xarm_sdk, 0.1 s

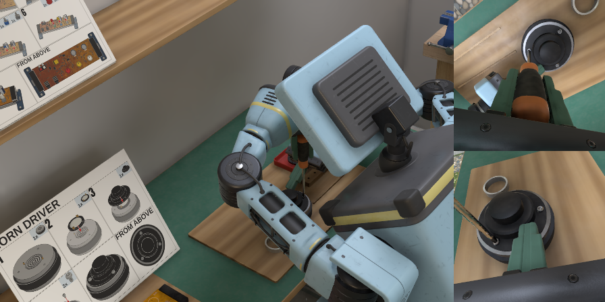R 488 -89 68, -1 84 -54, 100 1 1, 0. L 444 -84 199, -2 2 -100, 70 71 0, 29. Base. Camera -457 1145 1360, 55 -58 -60, -76 -64 -7
right.set_servo_cartesian([488.0, -89.0, 67.6, 179.3, -57.6, 91.3])
right.set_gripper_position(0)
left.set_servo_cartesian([443.7, -84.0, 199.3, 179.9, -1.6, 135.5])
left.set_gripper_position(223)
base.move(0.0, 0.0, 0.0)

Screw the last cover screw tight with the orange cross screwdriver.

right.set_servo_cartesian([487.3, -89.1, 60.8, 180.1, -56.6, 90.8])
left.set_servo_cartesian([445.0, -83.9, 204.1, 179.9, -1.6, 147.5])
left.set_gripper_position(0)
base.move(0.0, 0.1, 0.0)
